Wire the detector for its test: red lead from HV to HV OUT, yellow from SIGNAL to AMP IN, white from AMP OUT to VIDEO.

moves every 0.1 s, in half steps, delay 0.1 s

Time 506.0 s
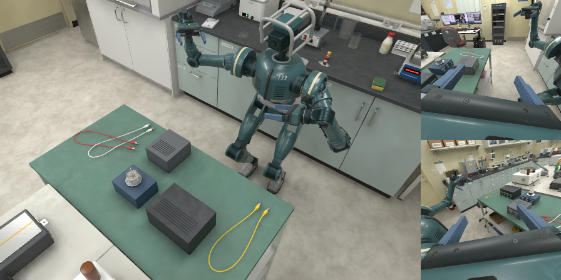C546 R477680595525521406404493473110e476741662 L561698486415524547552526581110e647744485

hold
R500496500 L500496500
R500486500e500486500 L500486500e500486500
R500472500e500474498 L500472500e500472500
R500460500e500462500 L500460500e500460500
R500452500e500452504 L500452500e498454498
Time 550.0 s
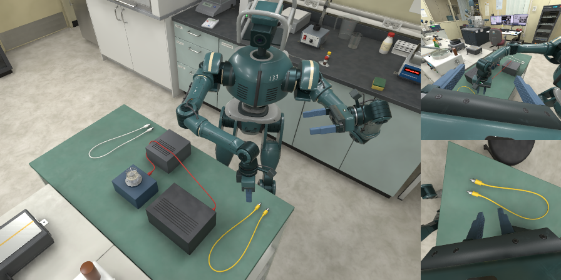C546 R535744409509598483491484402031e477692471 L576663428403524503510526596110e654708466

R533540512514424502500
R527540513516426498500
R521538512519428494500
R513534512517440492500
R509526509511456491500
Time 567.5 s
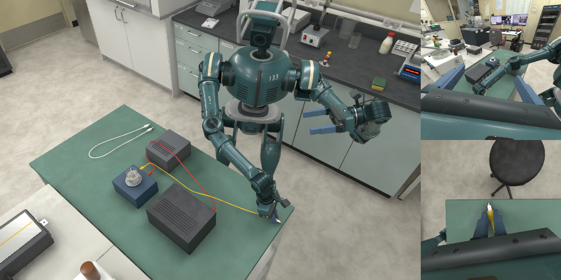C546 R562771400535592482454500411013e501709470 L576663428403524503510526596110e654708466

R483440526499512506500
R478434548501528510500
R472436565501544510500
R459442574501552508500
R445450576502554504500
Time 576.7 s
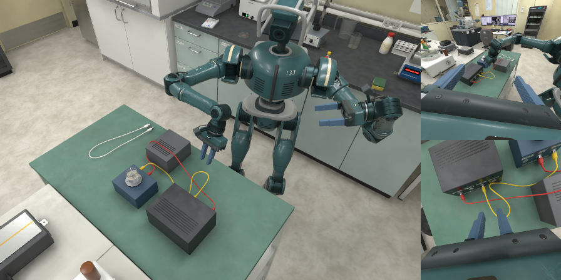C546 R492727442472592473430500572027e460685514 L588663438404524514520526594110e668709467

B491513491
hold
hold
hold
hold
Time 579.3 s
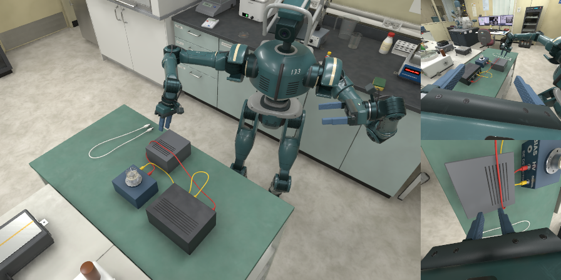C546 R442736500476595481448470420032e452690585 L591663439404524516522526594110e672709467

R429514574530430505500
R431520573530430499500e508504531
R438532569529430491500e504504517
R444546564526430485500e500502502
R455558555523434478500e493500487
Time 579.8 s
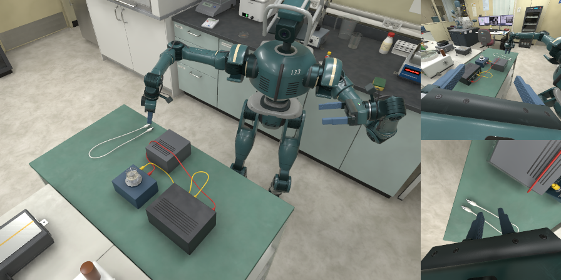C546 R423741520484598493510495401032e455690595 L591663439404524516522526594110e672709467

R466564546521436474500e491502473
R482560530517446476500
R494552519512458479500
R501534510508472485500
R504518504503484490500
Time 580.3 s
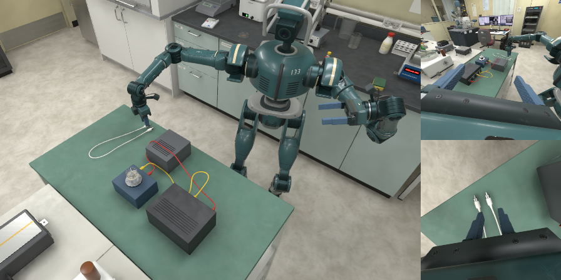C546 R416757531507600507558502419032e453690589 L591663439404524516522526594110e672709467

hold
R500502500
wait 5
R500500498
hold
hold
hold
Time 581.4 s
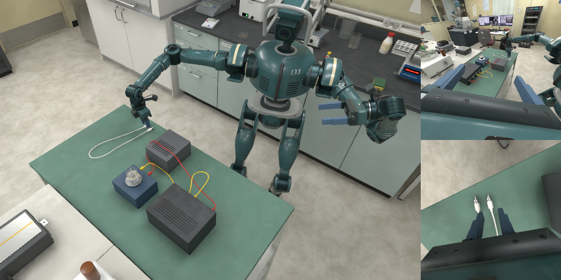C546 R416759531510599509564500423032e453691587 L591663439404524516522526594110e672709467

R500508500
R502518502
R506534505
R507546507500502500500
R507544507
R506536505
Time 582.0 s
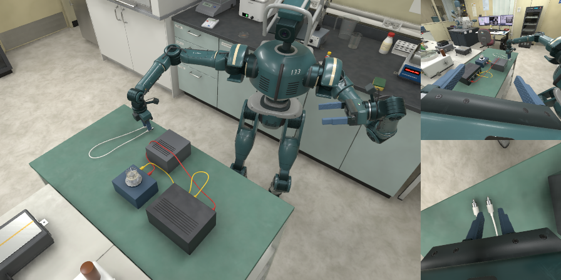C546 R417766532511599509563500423032e452691586 L591663439404524516522526594110e672709467

R504526502
R502518502
R500510500
hold
R500508500500500498468
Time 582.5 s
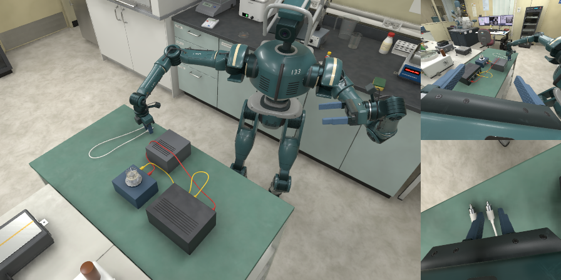C546 R418771533510599509563500423032e452691586 L591663439404524516522526594110e672709467

hold
hold
R504508496
hold
hold
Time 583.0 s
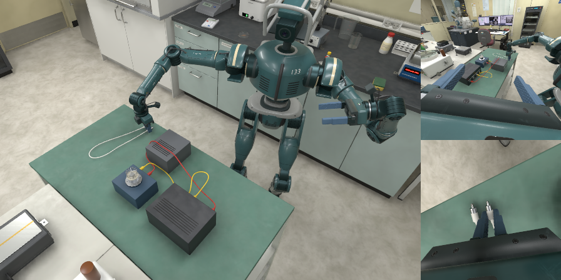C546 R417771534510599509563501422013e452692586 L591663440404524516522526594110e672709467

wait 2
R502496496
R501482494
R497452494
R495430493500502502500
R498424482497512508500
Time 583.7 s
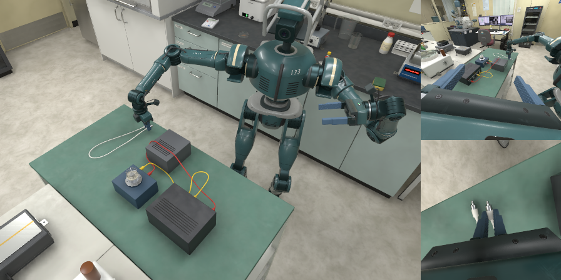C546 R417765532511599509563500422013e453691586 L591663439404524516522526594110e672709467

R506428468494524515500
R518436450487542523500
R528442435483556528500
R537448426477564526500
R545456423473568521500
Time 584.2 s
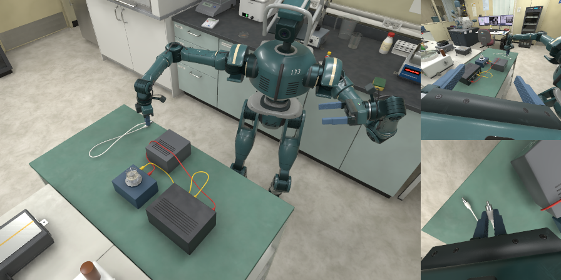C546 R421747520492600498532500405013e454690590 L591663439404524516522526594110e672709467

R553468422472568513500
R562480419471568507500
R570488417470570501500
R574494418471570493500
R574496418471568487500e489496438 Le500500500
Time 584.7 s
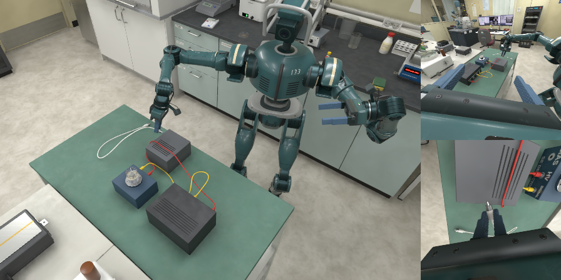C546 R437740498477596483470476408013e452690583 L591663439404524516522526594110e672709467

R574496418472568483500
R572492416474568479500
R570498413479568473500
R567498411481568472500
R565498409483568472500
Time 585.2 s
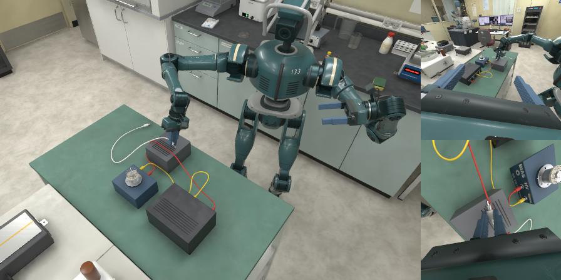C546 R457739474480595475418470451013e450690563 L591663439404524516522526594110e672709467

R561496408485568474500
R557496406487568476500e523500404
R553496403486568478500e534496401
R551500407488568481500
R545520423488568483500
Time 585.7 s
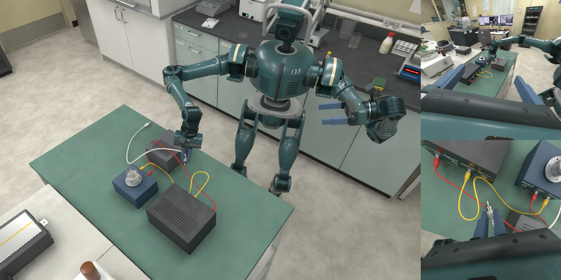C546 R472739449485595474402488513013e456690537 L591663439404524516522526594110e672709467

R535542444487566486500
R518556468489556491500
R504554486491542495500
R496540496494526497500
R498522498496514500500
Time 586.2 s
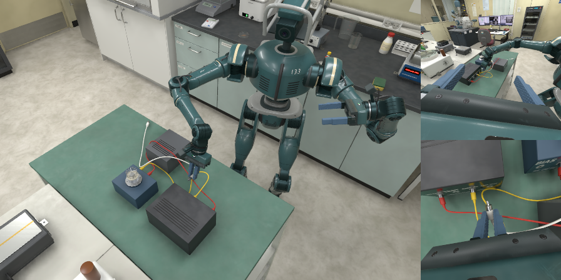C546 R478750438480594474420499560013e463695523 L591663439404524516522526594110e672709467

R498510500
R500504502500502500500
hold
R500500500
hold
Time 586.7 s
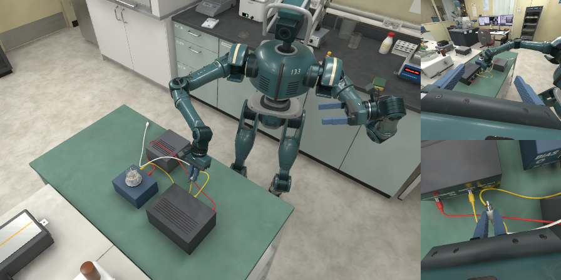C546 R478752438479594474422500563013e464697522 L591663439404524516522526594110e672709467

hold
hold
hold
hold
hold
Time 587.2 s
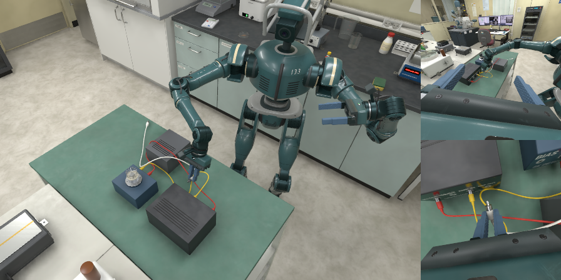C546 R478752438479594474422500563013e464697522 L591663439404524516522526594110e672709467

hold
hold
hold
hold
hold
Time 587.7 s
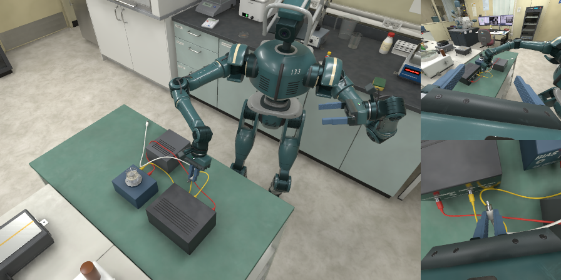C546 R478752438479594474422500563013e464697522 L591663439404524516522526594110e672709467

R496502496502500498500
R491502491507500493500
R484504482516500488500
R479508475522500484500
R484522480520500484500
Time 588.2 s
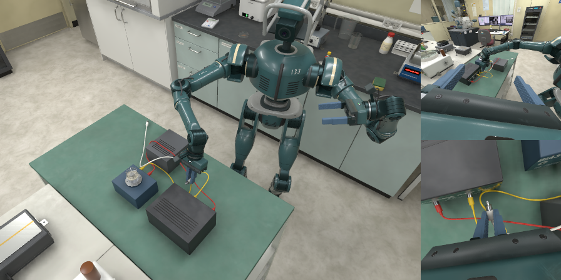C546 R475753435485597482422500563013e466697519 L591663439404524516522526594110e672709467

R493534489513500489500
R496536496
R496532498
R494528497
R494526495
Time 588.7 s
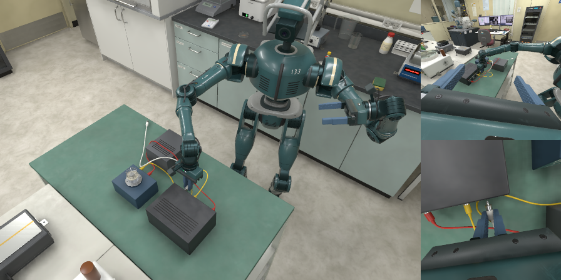C546 R473761433492599490422500563013e472700513 L591663439404524516522526594110e672709467

R495516491
R495506491
R493500491
R491498491
R493500489
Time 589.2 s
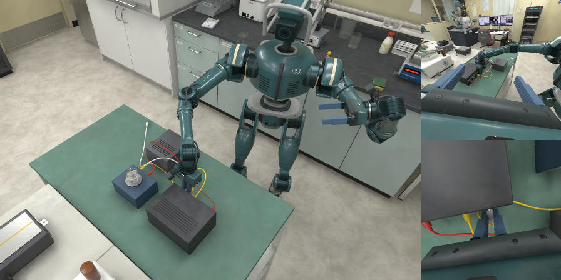C546 R471764431492599490423500563013e474701511 L591663439404524516522526594110e672709467

R493502487
R493500489498500500500
hold
hold
R493502489
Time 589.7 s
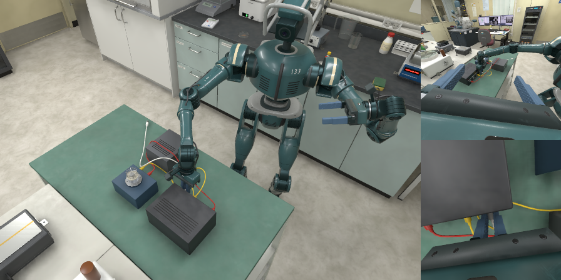C546 R471764430492599491423500563013e476701510 L591663440404524516522526594110e672709467

R490502485
R488502483
R488502483
R490502485
hold
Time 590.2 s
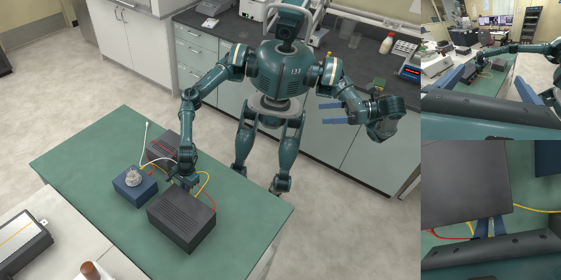C546 R470763430493599492423500563013e477701508 L591663440404524516522527594110e672709467

hold
R495502491
R498500498
R500500500
R502500500
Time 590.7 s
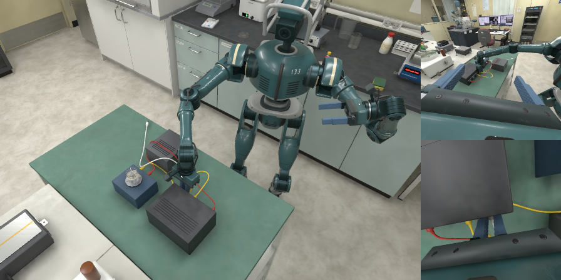C546 R470764429492599490423500563013e476701509 L591663439404524516522526594110e672709467

hold
hold
hold
R500500498500500500514
hold
hold
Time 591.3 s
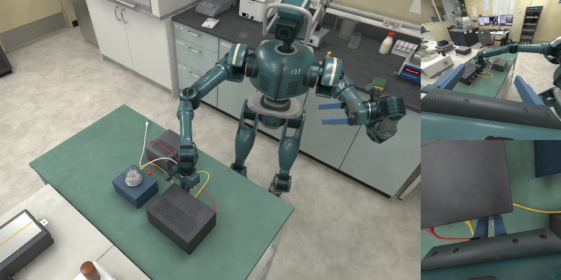C546 R470764429492599490423500564017e476701509 L591663439404524516522526594110e672709467

hold
hold
hold
R500488500
R500474502500500500505
R497452508
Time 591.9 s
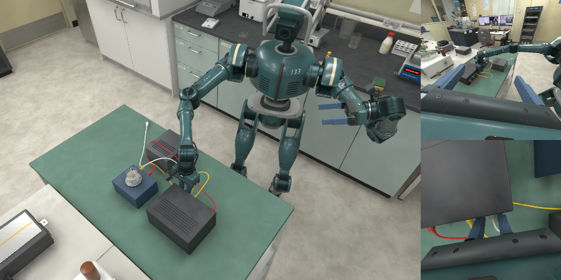C546 R470762429492599490423500563027e476701509 L591663439404524516522526594110e672709467

R494436515498506500500
R484426532494524499500
R472426549488542497500
R460438566484552496500
R453452577482554496500
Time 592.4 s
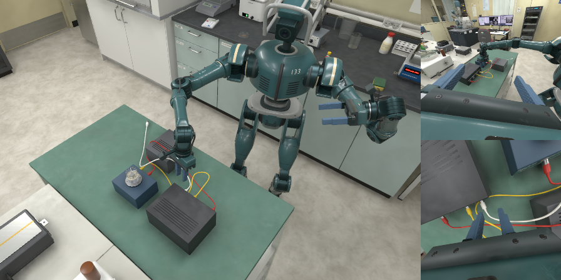C546 R466744438490598485438506578032e467694518 L591663439404524516522526594110e672709467

R448470585482554496500
R445488590484556496500
R445498594486554496500
R445500594486552496500
R443502594486552496500
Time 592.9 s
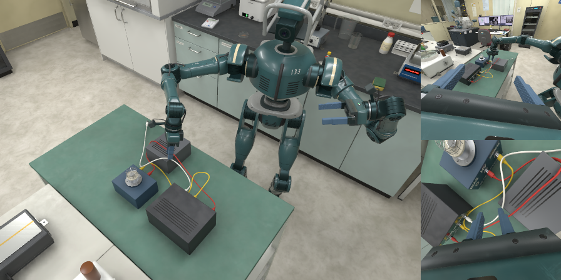C546 R452739461482595476483521596032e453693545 L591663439404524516522526594110e672709467

R443502594489552495500
R447500593491552493500
R447500595493552493500
R445502596495552491500
R447502597499552490500
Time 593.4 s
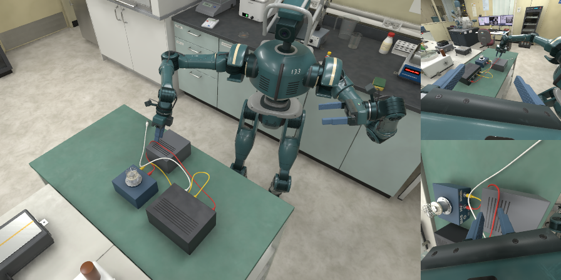C546 R437739487475594477532530590032e450691572 L591663439404524516522526594110e672709467

R447500597501554490500
R447502597503554490500
R448504599508554487500
R448506599512554485500
R451518597514556485500e507500525
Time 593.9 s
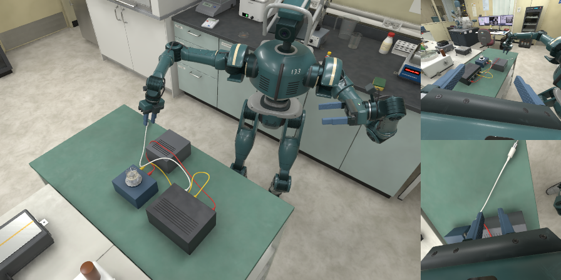C546 R423739514477597493574523563032e453688590 L591663439404524516522526594110e672709467

R455536591518556486500e502504514
R462554582520556486500e498504500
R470566571522554486500e496504485
R482564552521544490500
R492556535517534492500
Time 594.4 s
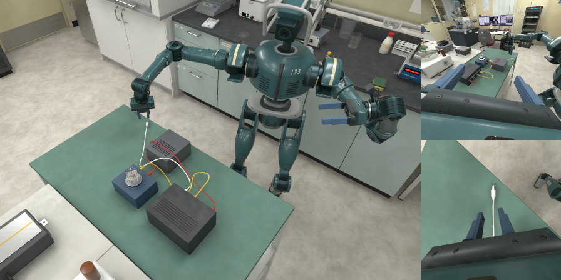C546 R413752537492598518598504520032e454689592 L591663439404524516522526594110e672709467

R498538520513522495500
R499522510508514499500
R502510502
hold
hold
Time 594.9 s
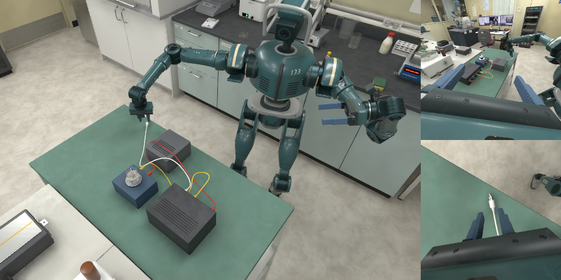C546 R413759540498596527600501505032e453690587 L591663439404524516522526594110e672709467

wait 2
R500506502
R501518506
R502534514
R504544519500502498500
R502542516
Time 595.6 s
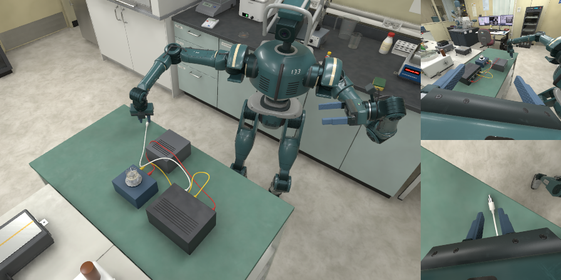C546 R413763542498596527600501505032e453690588 L591663439404524516522526594110e672709467

R501536510
R499526506
R500518504
R500510502
hold
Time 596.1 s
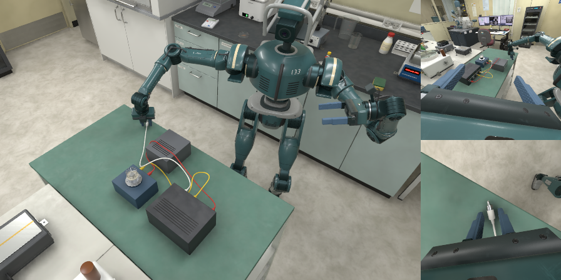C546 R413771545499596527600500504031e453691588 L591663439404524516522526594110e672709467

R500510502500500500469
hold
hold
hold
hold
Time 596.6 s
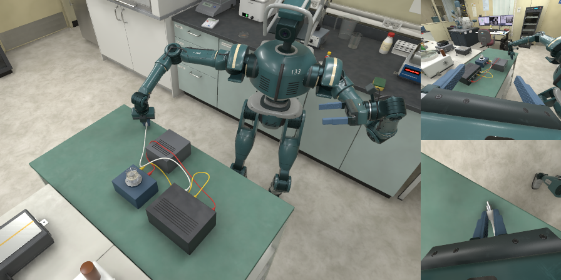C546 R413771545499597526600500504013e453691588 L591663439404524516522526594110e672709467

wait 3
R500498502
R500484500
R500454496
R505432493500496500500
R507428491500484500500
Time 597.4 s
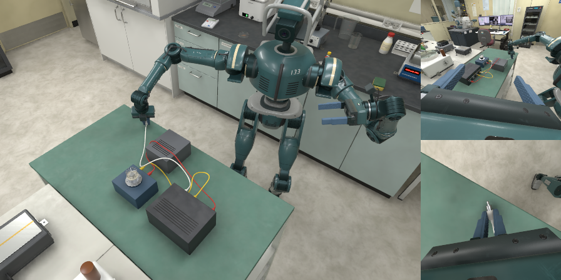C546 R413766544499596526600500504012e453690589 L591663439404524516522526594110e672709467

R507434489498468502500
R510440487498448502500
R512448487500434502500e507498527
R516452486502428502500
R518456484502428502500
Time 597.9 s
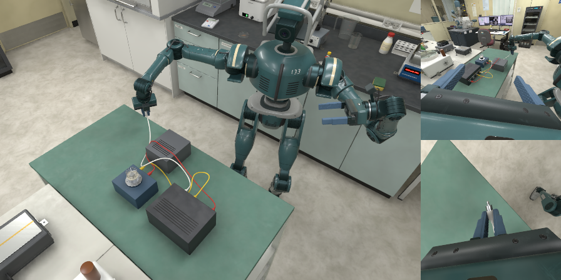C546 R416749541489597523592501540012e455688595 L591663439404524516522526594110e672709467

R520462484506428505500
R522468482507426505500
R528476483504428500500
R532484482500428496500
R535490480499428494500e513504528
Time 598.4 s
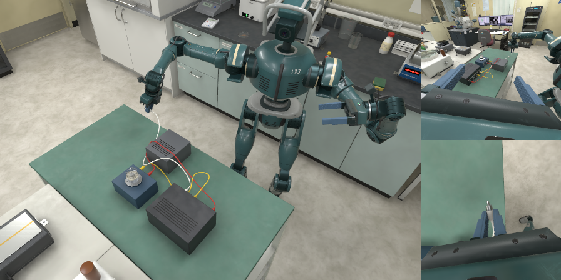C546 R422740537474596513546500589012e458686601 L591663439404524516522526594110e672709467

R539494476496428496500
R541498477496428498500
R543502477498428502500
R543504477497426506500
R545504477497426508500
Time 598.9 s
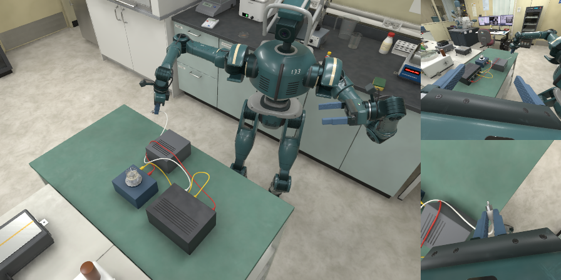C546 R432738530474596493480501598012e462686607 L591663439404524516522526594110e672709467

R547508477495430509500e516504522
R551512476495440509500
R568524472495460507500
R582538467495480506500
R580552467493488505500
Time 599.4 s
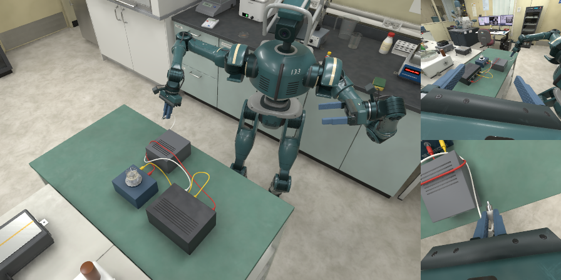C546 R446742524475594475430500571012e465686612 L591663439404524516522526594110e672709467

R568562472494490503500
R551566480496490504500
R534564486496492502500
R521550492496494502500
R510532497
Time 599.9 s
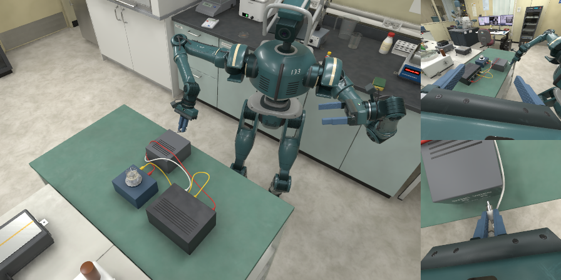C546 R462758516474591468423500564012e459686603 L591663439404524516522526594110e672709467

R506514501
hold
hold
R500500500
hold
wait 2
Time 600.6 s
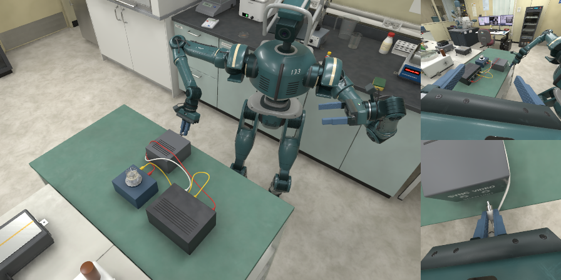C546 R464762516474591467422500563012e458686602 L591663439404524516522526594110e672709467

R498502498504500496500
R497504494509500493500
R495504489516500488500
R491504489520500484500
R493504489516500488500
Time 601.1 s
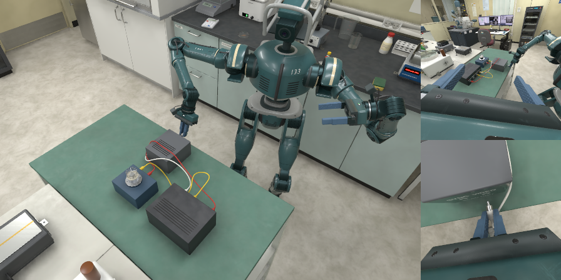C546 R463763515480595475422500563012e457687598 L591663439404524516522526594110e672709467

R495502489507500495500
R495500491
R493500491
R491500491
R493500491
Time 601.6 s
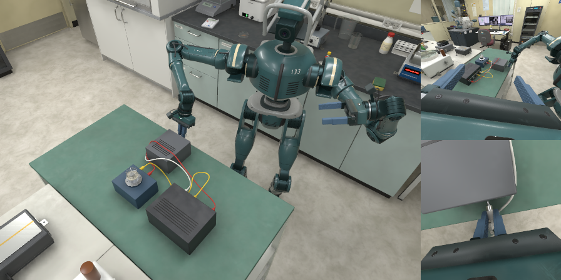C546 R461763512484597480422500563012e455689593 L591663439404524516522526594110e672709467

R493500491
R493500489
R493500491
hold
hold
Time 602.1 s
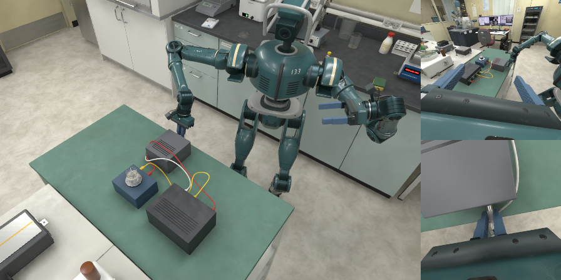C546 R460763511484597481423500563012e454689592 L591663440404524516522526594110e672709467

R493500489
R489500487
R486500482
R484500480
hold
hold
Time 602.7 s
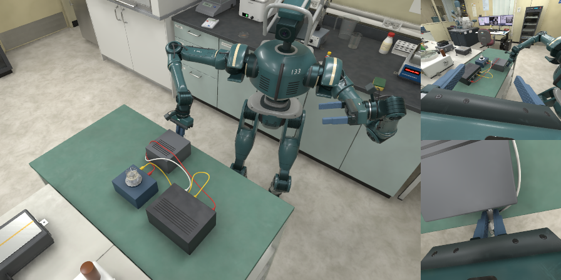C546 R459763510485597481423500563012e454690591 L591663440404524516522526594110e672709467

hold
R495500493
R498500498
R500500500
R502500500
